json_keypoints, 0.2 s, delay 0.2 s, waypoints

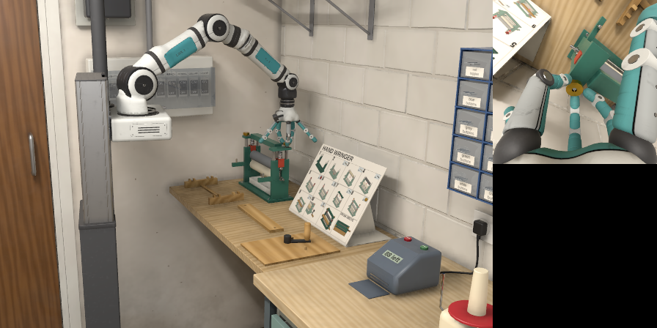R 681 200 1094, 1 0 -100, 19 98 1, 30, tips 0 -22 147, 111 -36 131, 13 20 147, -14 19 147, -112 -37 130. Base. Camera -77 -2045 1598, 24 94 -25, 97 -25 1
{"arm": {"points": [680.0, 199.9, 1213.9, 676.2, 175.8, 1093.8, 685.5, 225.0, 1094.1], "thumb": [0.0, -21.9, 146.6], "index": [110.9, -36.0, 131.1], "middle": [12.6, 20.0, 146.7], "ring": [-13.9, 19.1, 147.2], "little": [-112.1, -36.7, 129.8]}, "base": [0.0, 0.0, 0.000]}

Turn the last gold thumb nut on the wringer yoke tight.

{"arm": {"points": [679.3, 200.2, 1213.0, 676.7, 182.5, 1092.9, 683.3, 218.4, 1093.0], "thumb": [0.0, -11.9, 141.6], "index": [110.8, -36.0, 130.1], "middle": [7.6, 11.0, 142.7], "ring": [-7.9, 10.1, 142.2], "little": [-110.1, -35.7, 131.8]}, "base": [0.1, 0.0, 0.000]}
